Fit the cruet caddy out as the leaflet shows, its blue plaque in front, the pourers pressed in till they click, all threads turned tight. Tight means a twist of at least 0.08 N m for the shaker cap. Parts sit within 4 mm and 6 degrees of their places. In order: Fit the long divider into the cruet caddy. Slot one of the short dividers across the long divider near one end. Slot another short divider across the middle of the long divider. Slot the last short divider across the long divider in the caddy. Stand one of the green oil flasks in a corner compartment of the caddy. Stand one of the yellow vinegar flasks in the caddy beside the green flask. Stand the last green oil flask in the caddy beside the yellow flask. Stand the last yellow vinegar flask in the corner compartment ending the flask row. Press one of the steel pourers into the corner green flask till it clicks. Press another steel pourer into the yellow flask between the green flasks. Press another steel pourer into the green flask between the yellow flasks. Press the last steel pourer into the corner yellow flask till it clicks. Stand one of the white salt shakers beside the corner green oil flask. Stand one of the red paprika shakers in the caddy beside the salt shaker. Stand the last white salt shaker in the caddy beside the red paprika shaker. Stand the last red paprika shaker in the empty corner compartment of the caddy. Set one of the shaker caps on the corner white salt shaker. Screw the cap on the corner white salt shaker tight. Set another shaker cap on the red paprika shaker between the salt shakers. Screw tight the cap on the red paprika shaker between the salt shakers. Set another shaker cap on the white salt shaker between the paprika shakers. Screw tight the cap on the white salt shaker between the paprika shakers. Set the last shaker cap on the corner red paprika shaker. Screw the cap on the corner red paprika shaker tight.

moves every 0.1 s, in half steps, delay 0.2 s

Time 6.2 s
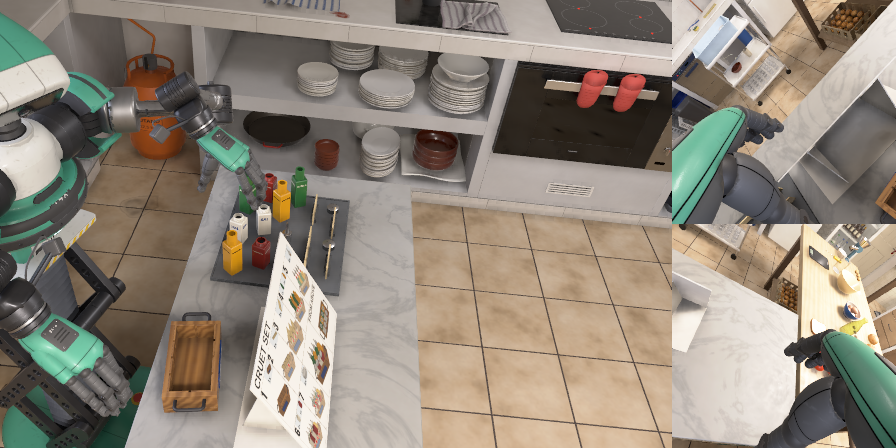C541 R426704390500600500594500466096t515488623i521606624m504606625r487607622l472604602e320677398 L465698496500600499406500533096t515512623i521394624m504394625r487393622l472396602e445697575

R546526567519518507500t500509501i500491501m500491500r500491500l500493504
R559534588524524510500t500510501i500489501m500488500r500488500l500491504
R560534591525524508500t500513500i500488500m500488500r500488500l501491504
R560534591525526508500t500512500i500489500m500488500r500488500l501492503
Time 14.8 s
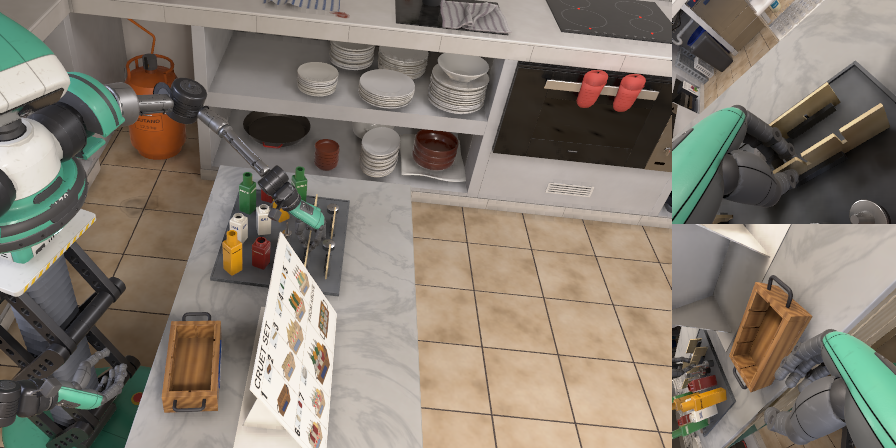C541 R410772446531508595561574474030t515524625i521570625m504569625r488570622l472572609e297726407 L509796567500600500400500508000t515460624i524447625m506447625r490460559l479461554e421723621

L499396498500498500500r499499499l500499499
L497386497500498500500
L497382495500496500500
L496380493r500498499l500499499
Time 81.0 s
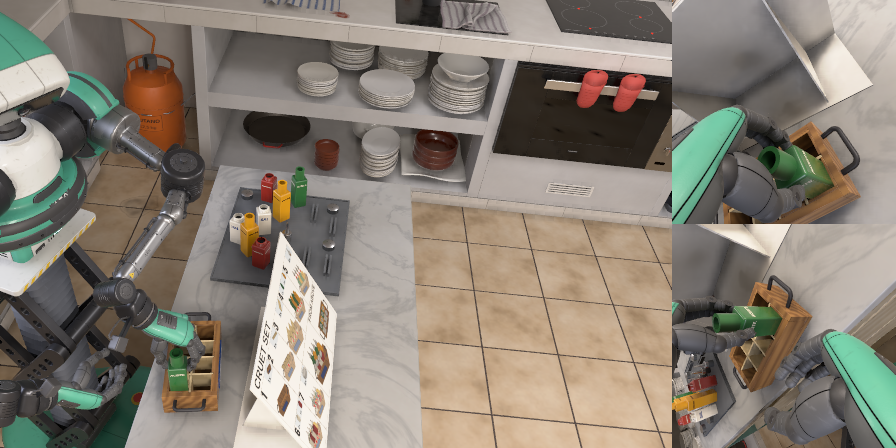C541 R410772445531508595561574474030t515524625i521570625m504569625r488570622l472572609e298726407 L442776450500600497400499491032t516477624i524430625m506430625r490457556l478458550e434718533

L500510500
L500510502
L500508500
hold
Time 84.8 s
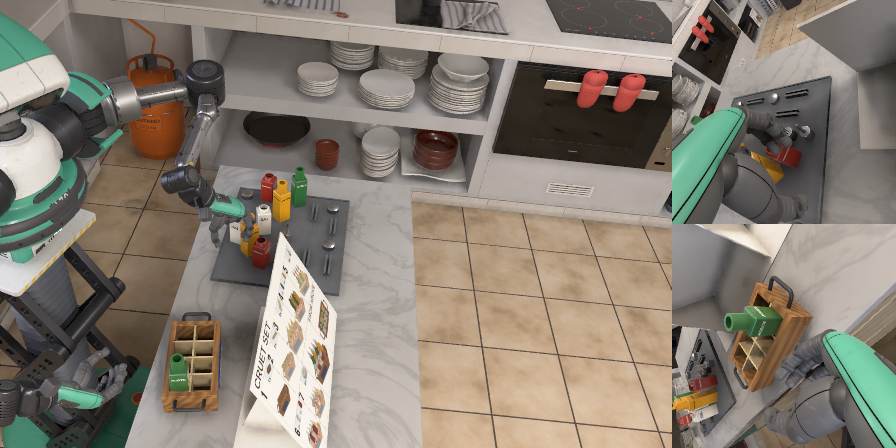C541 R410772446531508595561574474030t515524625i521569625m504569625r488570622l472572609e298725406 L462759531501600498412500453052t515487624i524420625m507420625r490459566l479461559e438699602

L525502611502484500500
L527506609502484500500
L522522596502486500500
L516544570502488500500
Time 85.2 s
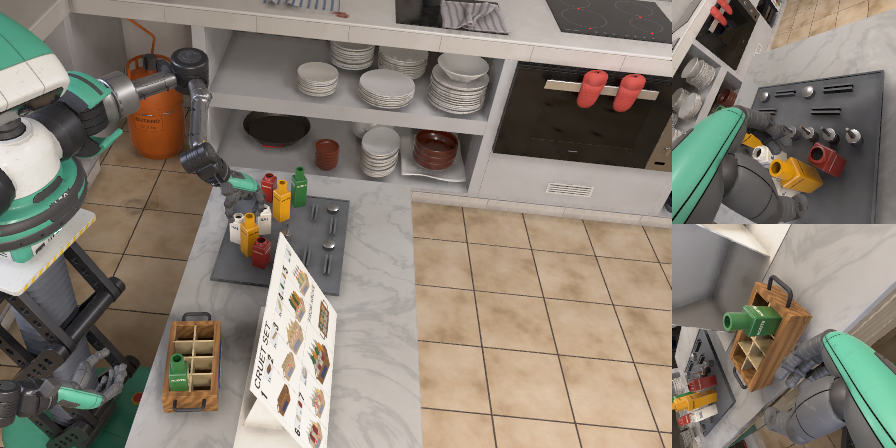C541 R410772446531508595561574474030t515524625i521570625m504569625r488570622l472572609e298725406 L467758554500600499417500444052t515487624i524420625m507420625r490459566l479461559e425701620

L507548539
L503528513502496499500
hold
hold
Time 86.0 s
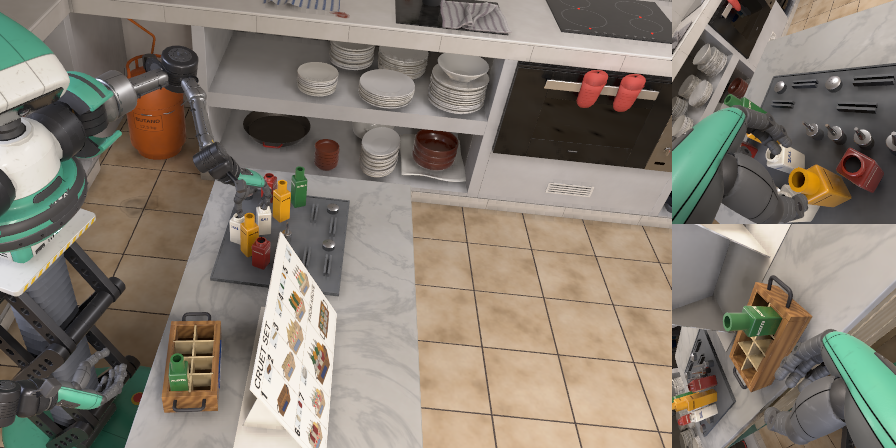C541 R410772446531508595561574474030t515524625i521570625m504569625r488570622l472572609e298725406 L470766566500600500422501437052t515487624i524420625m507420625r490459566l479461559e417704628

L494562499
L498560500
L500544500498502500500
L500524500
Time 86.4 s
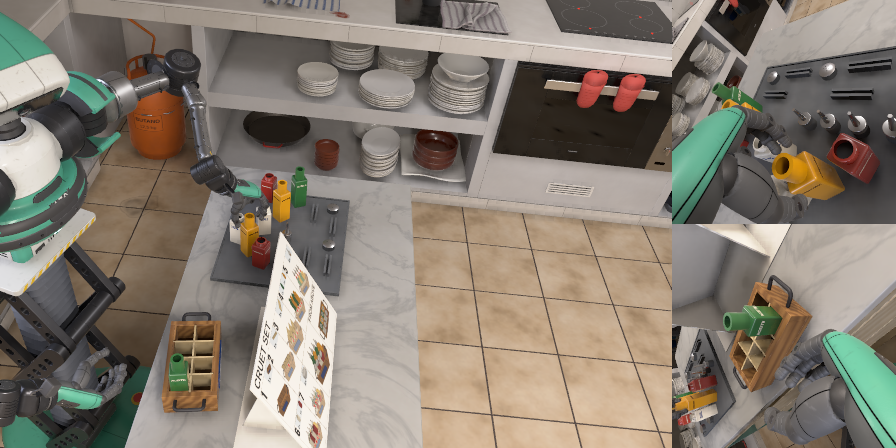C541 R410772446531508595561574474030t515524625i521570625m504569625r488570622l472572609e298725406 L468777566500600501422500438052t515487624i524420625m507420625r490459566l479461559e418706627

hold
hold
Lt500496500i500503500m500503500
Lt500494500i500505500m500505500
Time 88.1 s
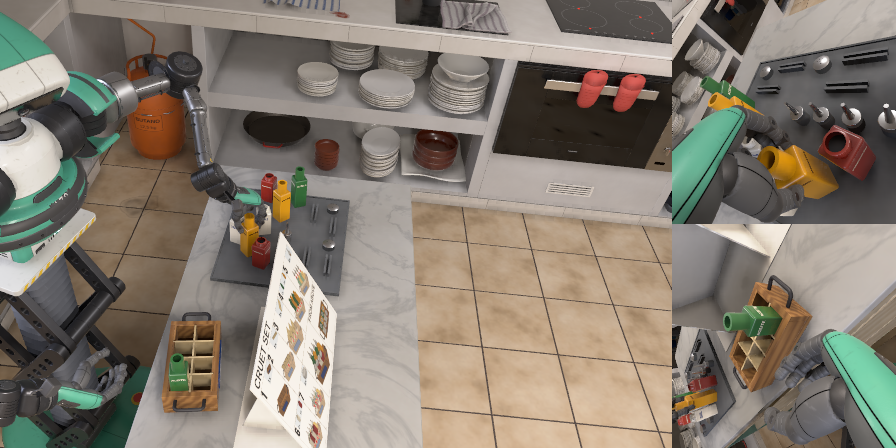C541 R410772446531508595561574474030t515524625i521570625m504569625r488570622l472572609e298725406 L468781566500600500421500438032t515477624i524430625m506429625r490460562l479461556e418707626

hold
L500484500r500499497l500499498
L500454500
L500424498
L499408496500504500500r500499498l500499498
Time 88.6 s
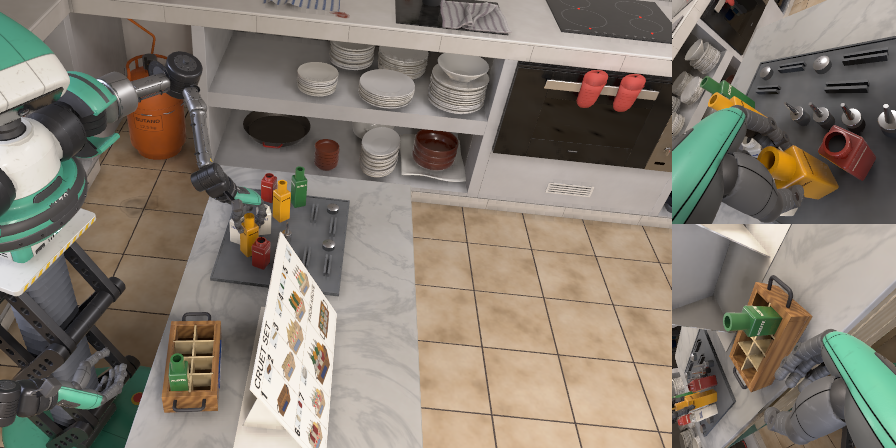C541 R410772446531508595561574474030t515524625i521570625m504569625r488570622l472572609e298725406 L468781566500600500421500438032t515477624i523430626m506430625r490459559l479460553e418707627

L492410473502508500500
L485418443502512500500e532474477
L478438410500516500500r500499499
L476458393500518500500
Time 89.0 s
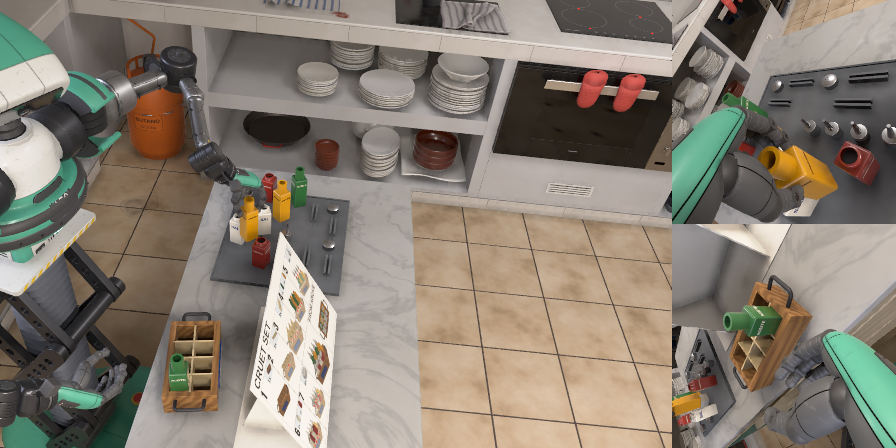C541 R410772446531508595561574474030t515524625i521570625m504569625r488570622l472572609e298725406 L467764564501600500420500440032t515477624i523430626m506430625r490458557l478459551e416704628

L472478386500518502500
L472490384500518502500e573484411
L470496384500516500500
L470498384500516500500
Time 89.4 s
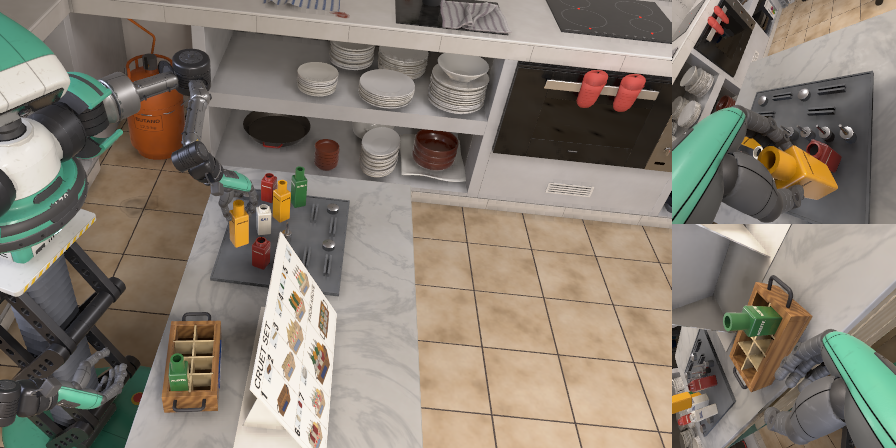C541 R410772446531508595561574474030t515524625i521570625m504569625r488570622l472572609e298726406 L463755545501600500414501450032t515477624i523430626m506430625r490457556l478459551e429700616

L471496382500518500500e550492395
L471498382498518500500e539474390
L471498382498518500500e528468383
L470500384500518502500e515462384
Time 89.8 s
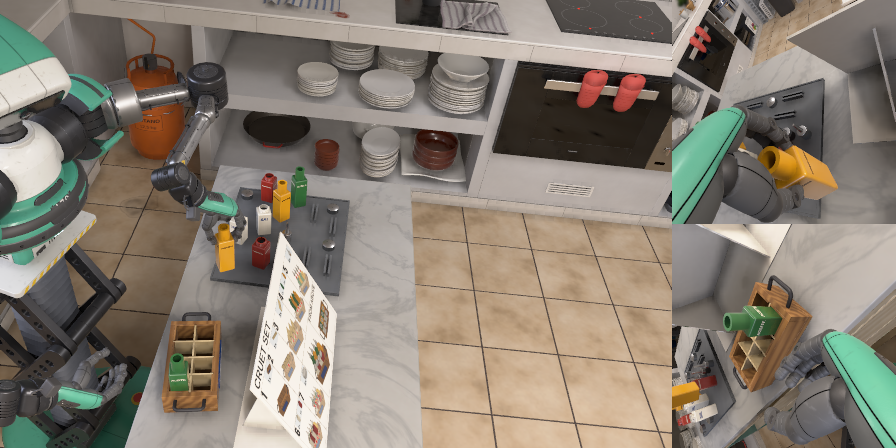C541 R410772446531508595561574474030t515524625i521570625m504569625r488570622l472572609e297726407 L457755522500600501408501460032t515477624i523430626m506430625r490457556l478459551e441698596

L470498384500518502500e509472387
L470498384498516500500e501484391
L470500384498516500500
L470502384498518500500
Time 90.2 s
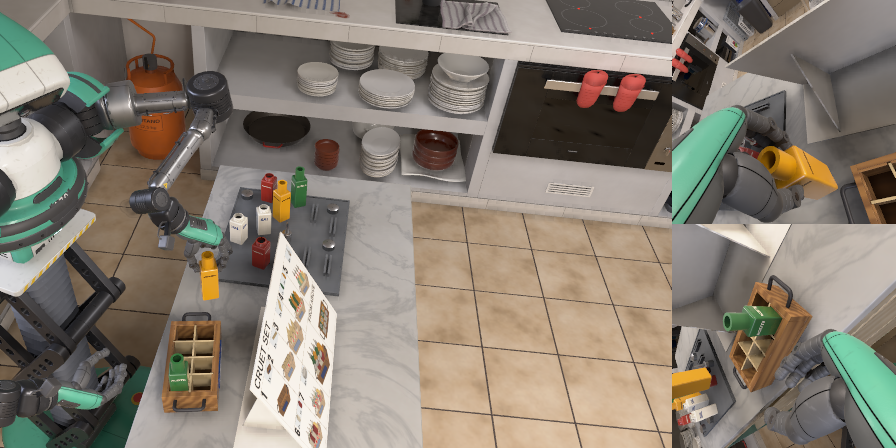C541 R410772446531508595561574474030t515524625i521570625m504569625r488570622l472572609e298726406 L451755498500600501404500472032t515477624i523430626m506430625r490457556l478459551e445691572

L472510386498518500500
L471522388498518500500e476514404
L478538412498514500500
L486550447498510500500
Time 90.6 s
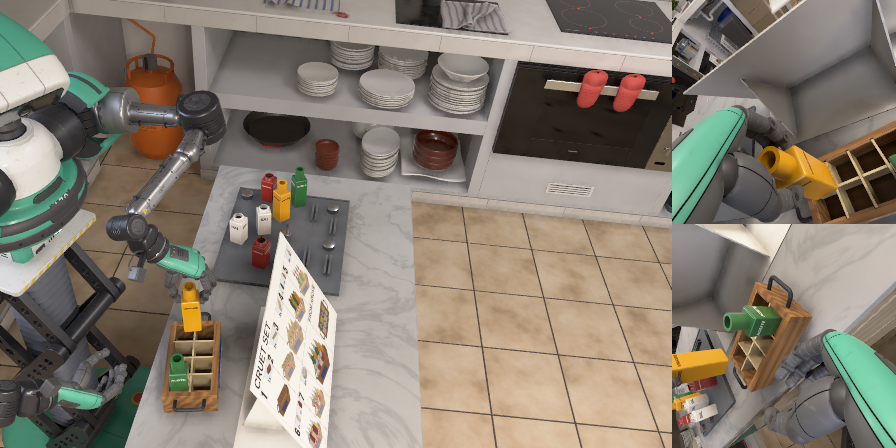C541 R410772446531508595561574474030t515524625i521570625m504569625r488570622l472572609e298726406 L445756475500600501401500483032t515477624i523430626m506430625r490457556l478459551e443693551

L496544481498506500500
L500524498
hold
hold
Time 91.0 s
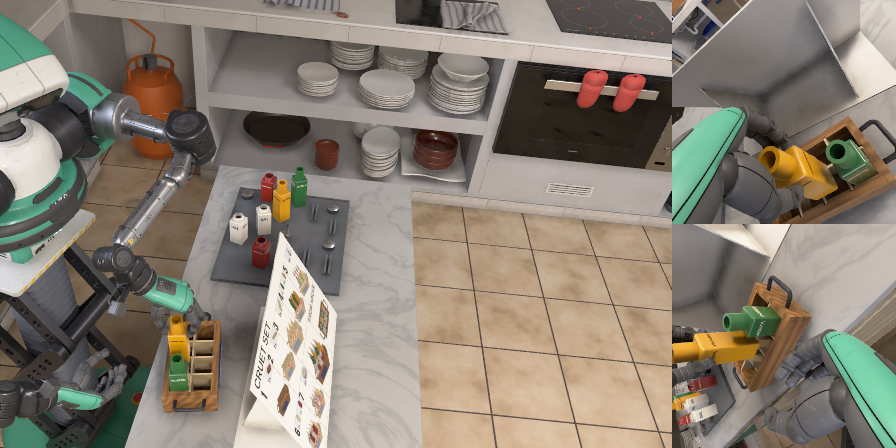C541 R410772445531508595561574474030t515524625i521570625m504569625r488570622l472572609e298725406 L441764462500600501400500491032t515477624i523430626m506430625r490457556l478459551e439697539

hold
hold
L500502498498500500500
L501504496
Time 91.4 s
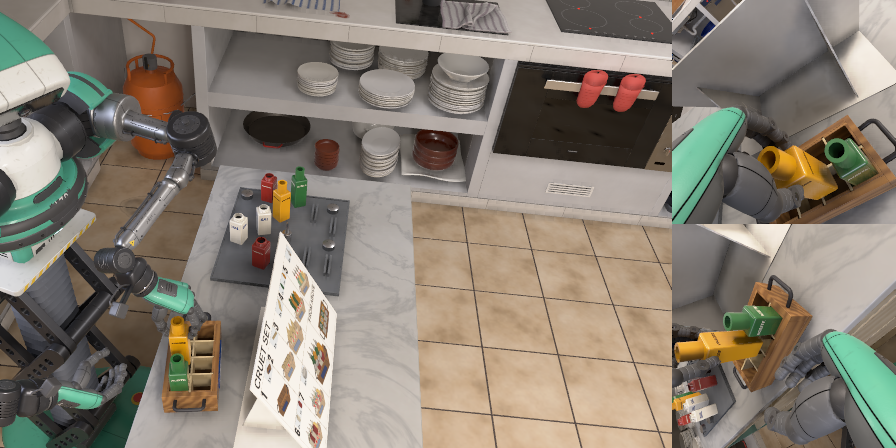C541 R410772446531508595561574474030t515524625i521570625m504569625r488570622l472572609e298725406 L441765462500600500400500491032t515477624i523430626m506430625r490457556l478459551e440698540

L501506496496500501500
L499506496
L499508498
L498508500t501475492
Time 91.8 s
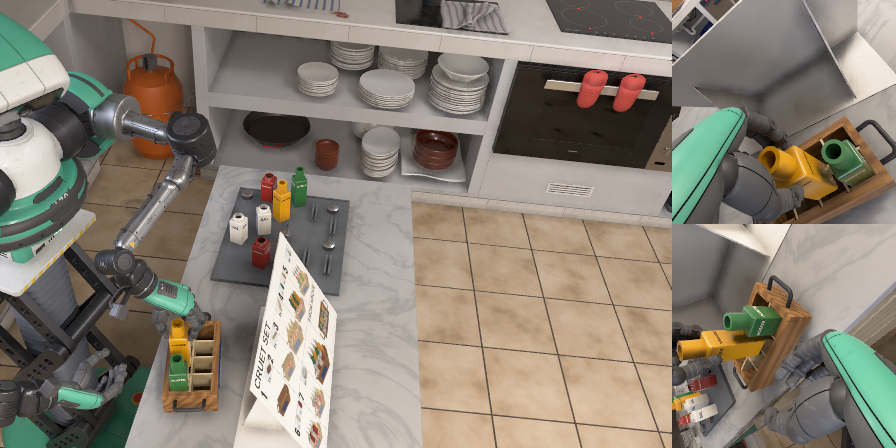C541 R410772446531508595561574474030t515524625i521570625m504569625r488570622l472572609e298725406 L441766461500600498400500491032t515477624i523430626m506430625r490457556l478459551e440698540

L500510500
L500510500
L500510500
L500510502
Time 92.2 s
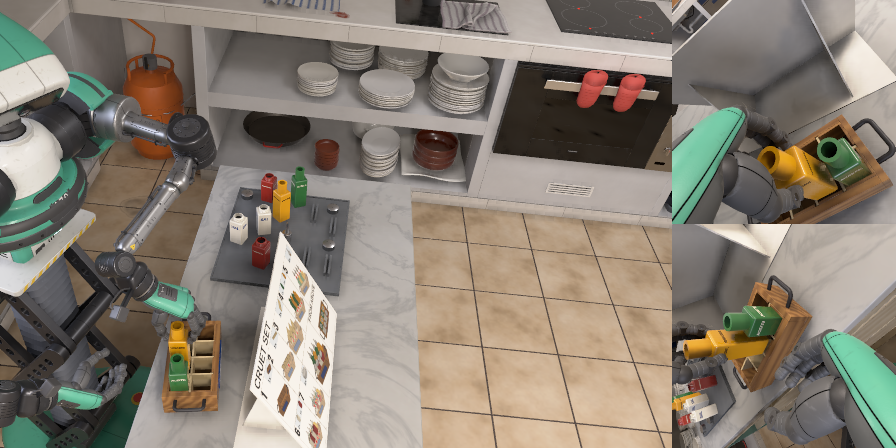C541 R410772445531508595561574474030t515524625i521570625m504569625r488570622l472572609e298725406 L441768461500600498400499491032t514477624i523430626m506430625r490457556l478459551e440700539

L500512502
L500512502
L500510500
L500510500
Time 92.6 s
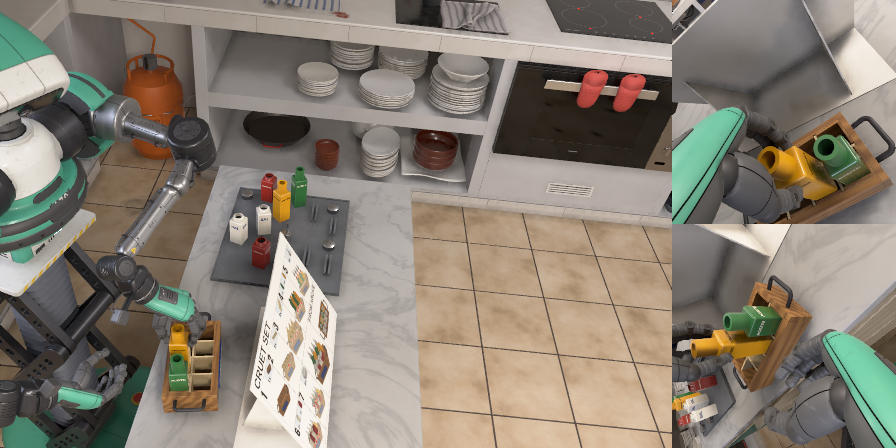C541 R410772446531508595561574474030t515524625i521570625m504569625r488570622l472572609e298725406 L441770461500600498400499491032t514477624i523430625m506430625r490457556l478459551e440701539

L500510500
L500510500
L500510500
L500510500
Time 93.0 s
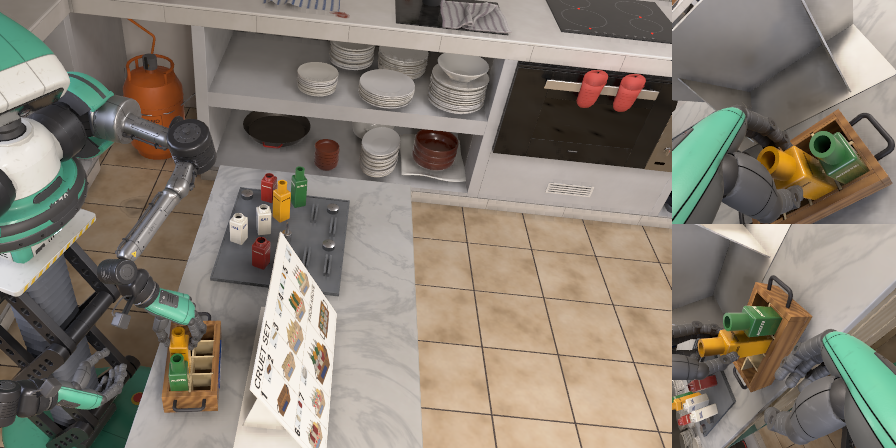C541 R410772446531508595561574474030t515524625i521570625m504569625r488570622l472572609e298725406 L441773461500600498400499491032t514477624i523430625m506430625r490457556l478459551e439702539

L500510502e500500500
L500510502e500498500
L498512500
L498510500
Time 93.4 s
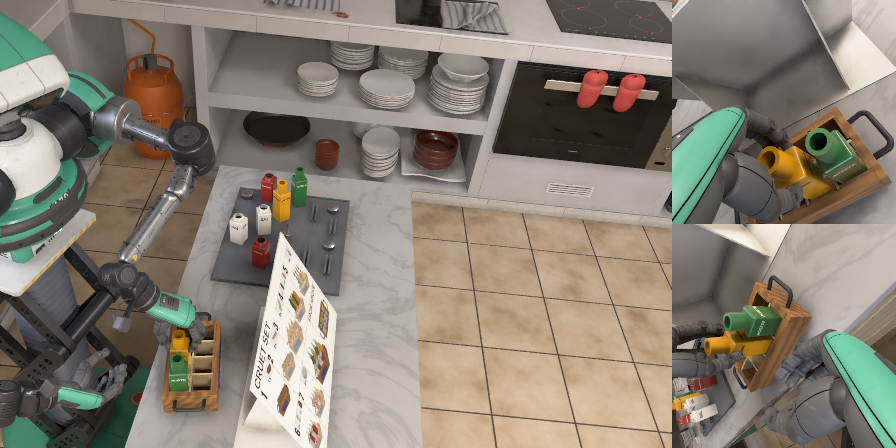C541 R410772446531508595561574474030t515524625i521570625m504569625r488570622l472572609e298725406 L441775461500600498400499491032t514477624i523430625m506430625r490457556l478459551e439703539

L500510500
L500510500
L500512500
L500510502t503475493i499514496
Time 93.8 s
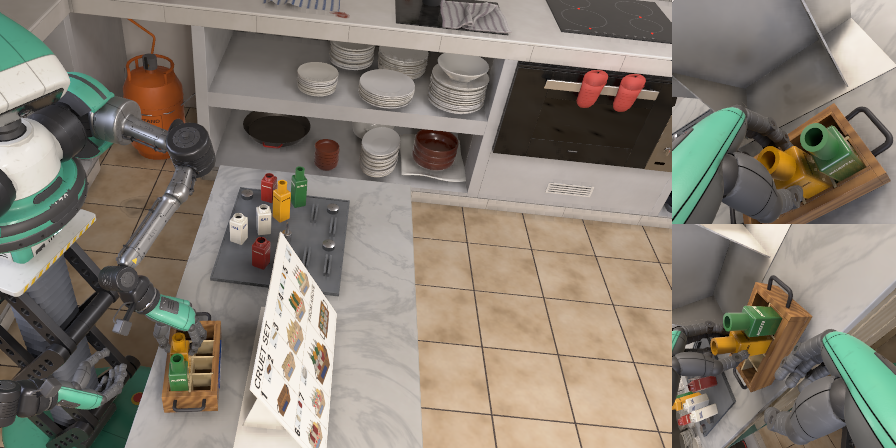C541 R410772446531508595561574474030t515524625i521570625m504569625r488570622l472572609e298726406 L441778461500600498400499491032t514477624i523430625m506430625r490457556l478459551e439704538

L500506502
hold
L500500500
hold
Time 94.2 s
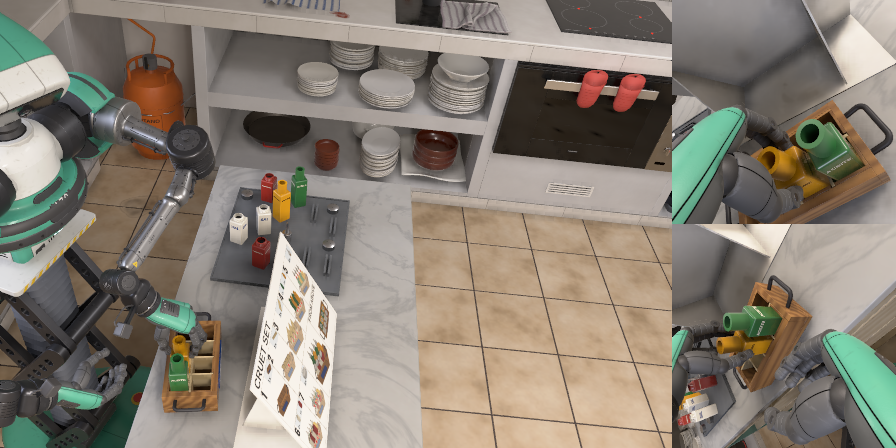C541 R410772446531508595561574474030t515524625i521570625m504569625r488570622l472572609e298726406 L441780461500600498400500491032t514477624i524430625m506430625r490457556l478459551e439705538

hold
Lt502486497i499507498m500506498
L500498500t500499500i500500501m500501500
Lt500501500i500499500m500499500
L500496500t500501500i500499500m500498500
Lt500501500i500498500m500498500
L500496500t500502500i500497500m500497500
Lt500505500i500494500m500495500r500500503l500501503
Lt501504500i500496500r500501504
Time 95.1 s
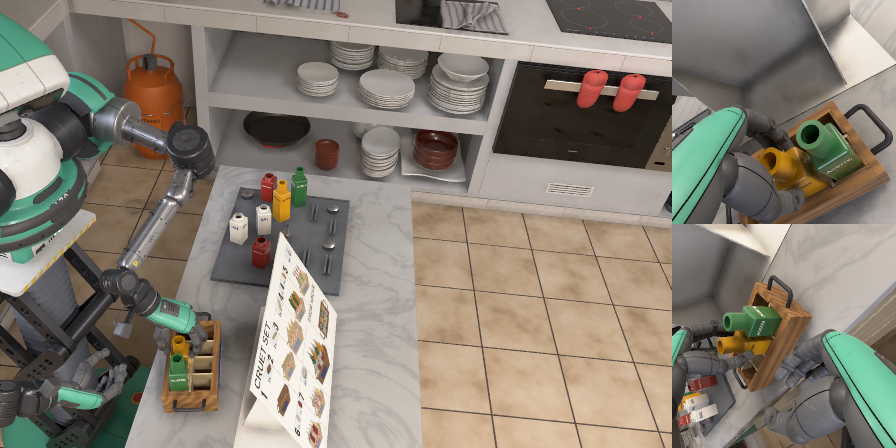C541 R410772446531508595561574474030t515524625i521570625m504569625r488570622l472572609e298726406 L441779461500600498400499491037t514480624i524428626m506427625r490457556l478459551e439705538

Lr500502507l501502506
Lt501500500l500501504
Lr500500503l500500503
L501480506r500500502l500500502
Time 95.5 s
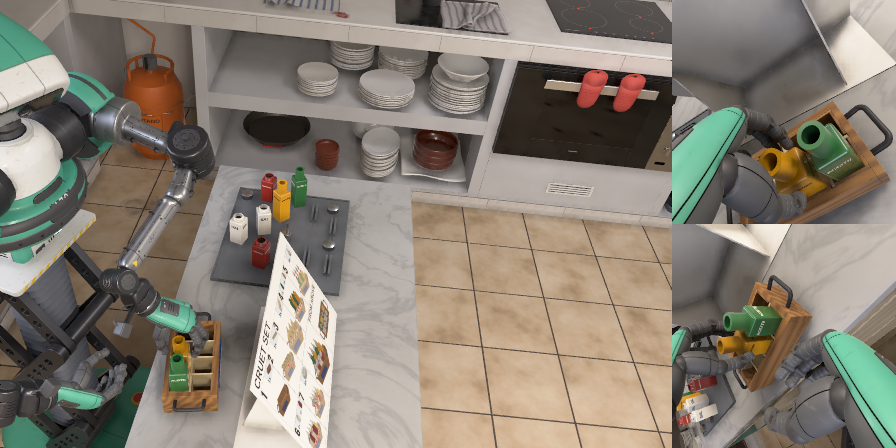C541 R410772446531508595561574474030t515524625i521570625m504569625r488570622l472572609e298726406 L441779461500600498400499491046t515484624i524423626m506423625r490459560l478460554e439705538

L505446515500498500500r500500502
L513430538500496500500t500503500i500497500m500497500e516456543
L526440570500496500500r500500502l501500501e522456569
L536462599500494500500e526464597
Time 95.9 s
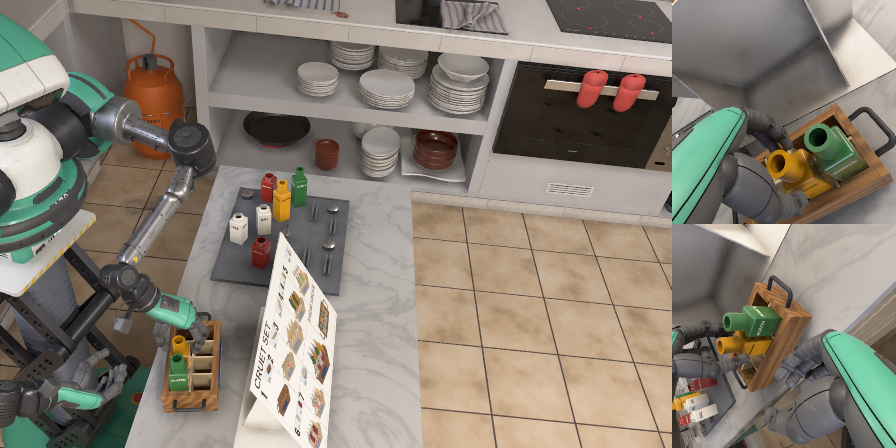C541 R410772445531508595561574474030t515524625i521570625m504569625r488570622l472572609e298726406 L442775462500600498400500490046t515484624i524423626m506423625r490459564l478461558e440703540

L539476610500494500500
L539486612502494500500l500500501
L539490610502494500500
L539492612502494500500e498486613
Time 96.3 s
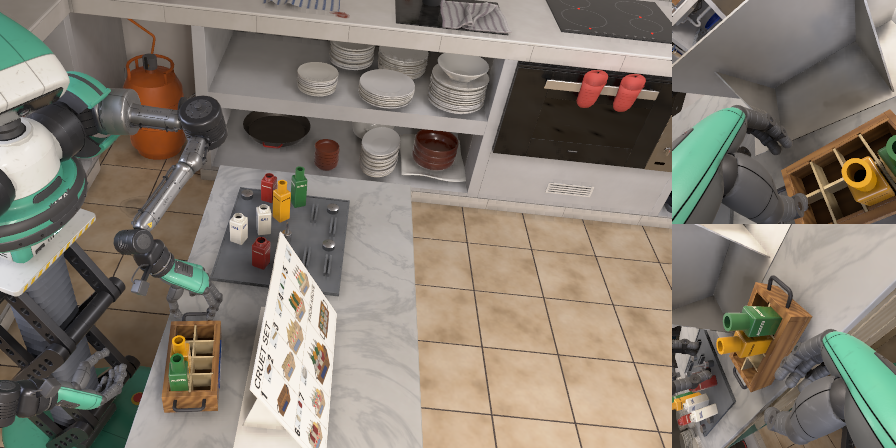C541 R410772445531508595561574474030t515524625i521570625m504569625r488570622l472572609e298725406 L448766479500600497401500487051t515486624i524420626m506420625r490459566l479461559e444696557

L539492612502494500500e489486613
L539492612502494500500e479490612
L539494610502494500500e471498612
L539494610502492500500e463500612
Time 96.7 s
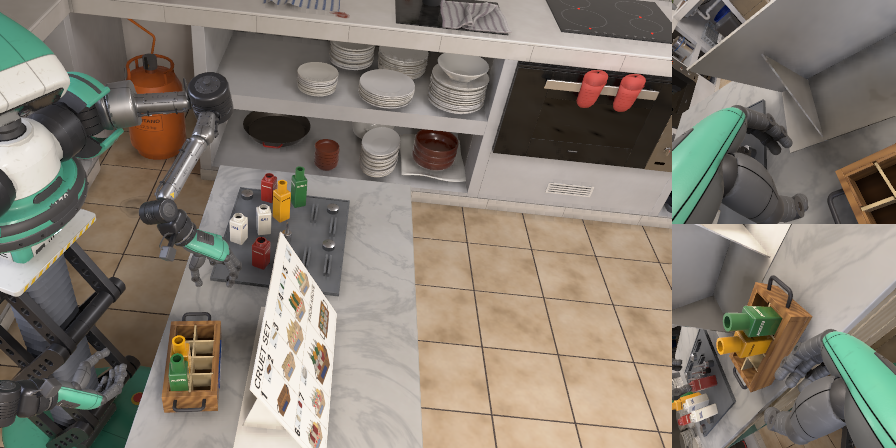C541 R410772445531508595561574474030t515524625i521570625m504569625r488570622l472572609e298725406 L456764501500600497401500483051t515487624i524420626m506420625r490459566l479461560e445693580

L539492610502492500500e454504606
L539492612502494500500e444508606
L539492610502494500500e436510602
L537494612502494500500e431514592
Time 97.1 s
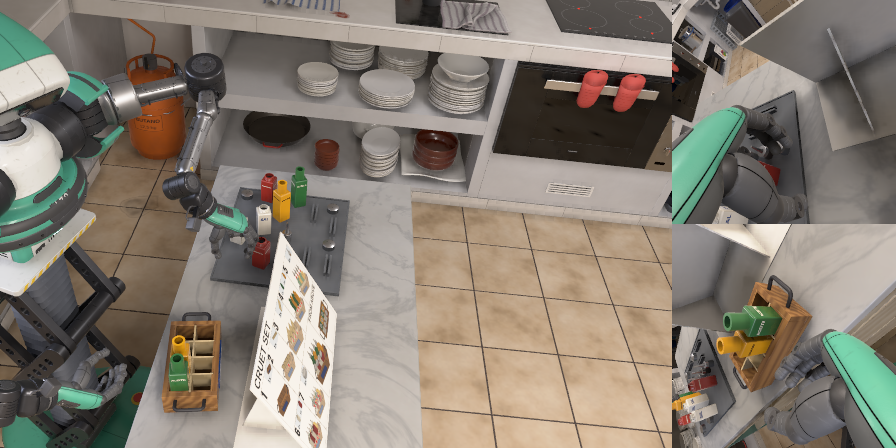C541 R410772446531508595561574474030t515524625i521570625m504569625r488570622l472572609e298725406 L464763524500600498402500478051t515487624i524420626m506420625r490459566l479461560e437693602

L539492610502494500500
L539492610502494500500
L539492610502494500500
L539492610500492498500
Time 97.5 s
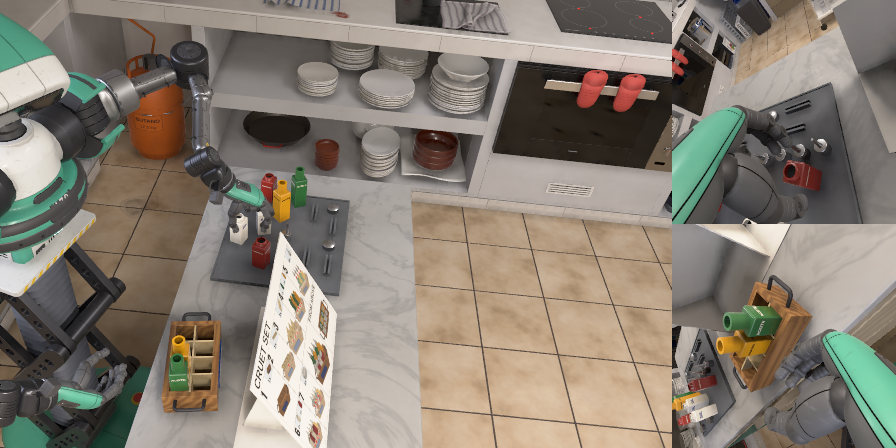C541 R410772446531508595561574474030t515524625i521570625m504569625r488570622l472572609e298726406 L472761546500600498403499475051t515487624i524420626m506420625r490459566l479461560e424696621

L539492610500492498500
L539492612
L539492610502494500500
L539492610502494500500
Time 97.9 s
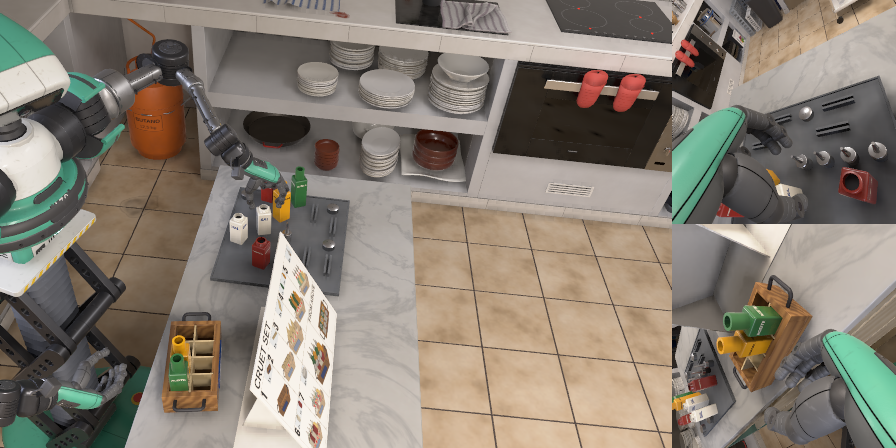C541 R410772446531508595561574474030t515524625i521570625m504569625r488570622l472572609e298726406 L480760568500600499405500470051t515487624i524420626m506420625r490459566l479461560e409702633

L539492610500494500500
L539494612500494500500
L539496610500492498500
L539500610502494499500
